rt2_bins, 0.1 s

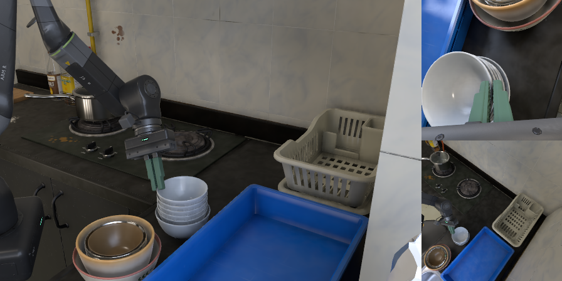R 476 -97 124, 8 -57 -82, -88 34 -32, 4. Camera 418 -976 618, 19 90 -40, 98 -21 -1

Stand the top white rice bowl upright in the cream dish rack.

0 128 128 134 128 128 128 255
